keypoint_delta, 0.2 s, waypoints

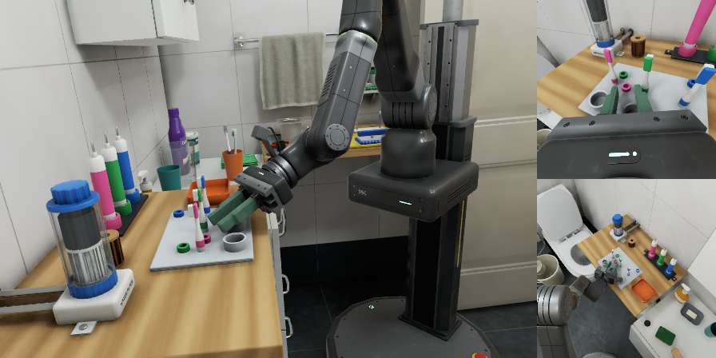R -103 277 620, -77 39 -50, -54 0 84, 29. Camera 313, -2 32 95, 100 7 0

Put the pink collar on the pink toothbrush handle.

R493503496501500499500500498
